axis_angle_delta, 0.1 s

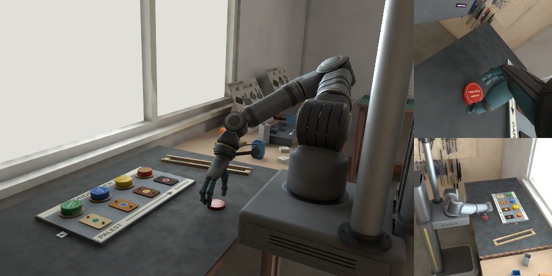R 323 -7 28, 0 0 -100, 15 99 0, 63, tips 13 2 105, 18 77 105, 3 77 105. Base. Camera -66 758 453, 46 -84 -28, -87 -49 2

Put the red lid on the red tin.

position: 0.0 0.0 -1.4; rotation: -0.58 -0.78 -0.23 0.1; gripper: 6.3; thumb: 0.0 0.0 0.0; index: 0.0 0.0 0.0; middle: 0.0 0.0 0.0
base: 0.0 0.0 0.0
